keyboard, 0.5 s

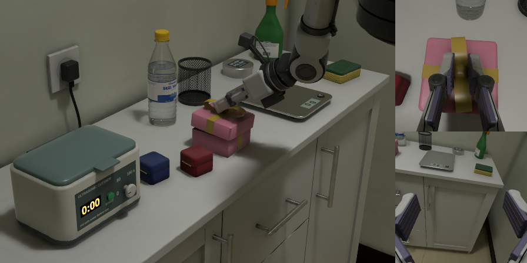R 721 439 1257, -81 7 58, 55 -20 81, 96. L 65 551 1259, -69 60 41, 55 6 84, 16. Camera 646, 1 44 90, 100 -2 0

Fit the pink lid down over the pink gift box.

L> a5 f16 i1 l4 x1
